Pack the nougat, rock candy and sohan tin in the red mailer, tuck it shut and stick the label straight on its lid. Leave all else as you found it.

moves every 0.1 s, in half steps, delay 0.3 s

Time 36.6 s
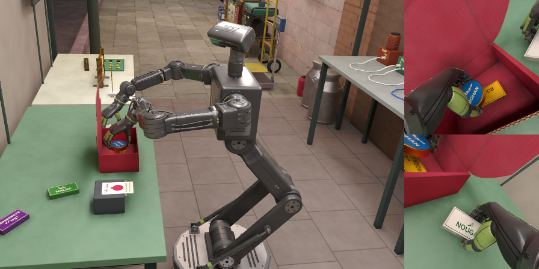C527 R400737714500600500422500437054t515511624i521580625m504581625r488582622l472581609e478671773 L420727657500600500598500519067t515493625i521412626m504411626r488416621l472414609e469666589

Rt501515499i500495499m500500499 Lt500510500i500490500m500492500r500487500l501490497
Rm500498500 Lt500508500i500494500m500494500
Rt501514499i499492500m500495500l500498500 Ll500494497
hold
hold
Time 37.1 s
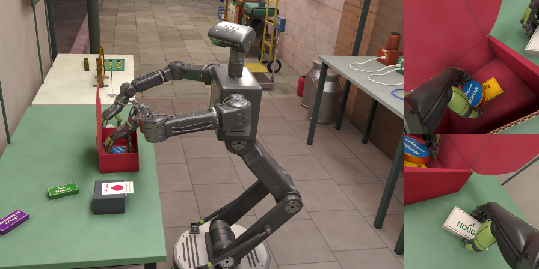C527 R400737714500600500422500437053t515513624i521580625m504581625r488581622l472579609e478671773 L420730657500600500598500519083t515502625i521403626m504404626r488407622l472407608e469668590

Ri500492499
R501494498 L503494499
R503478499 L503476499
R503458499 L502452496i500499500e497470497
R503436497 L502422494t500495501i501500500m500501500e497452490
R507426494e500468506 L505404489502500501500t500496500i500502500m500504500r500505500l499501501
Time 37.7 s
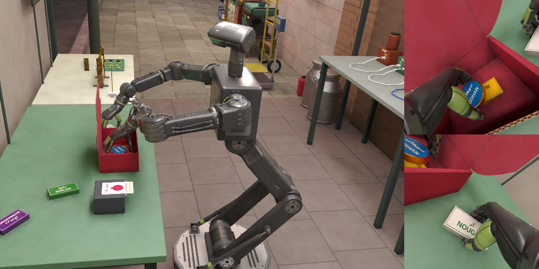C527 R400734714501600500422500437052t515513624i521579625m504580626r488580621l472577609e478670773 L420727657500600500598500519087t515504625i521403626m504402626r488403621l473405607e469667589

R521434487500506500500 L511414461510496506500r500506500
R532448479500514500500 L518434430521492513500t500493499i500508499m500510499r500511500l500505502
R539452473500518500500 L523464406526490515500t500490500i500509500m500510500r500506500l500504501
R540446471500520500500 L525486396529488518500t500489500i500509500m500512500r500510500l500511501
R538448464500522500500 L526498394531488519500t500489500i500511500m500511500r500505500l500511500e584524385
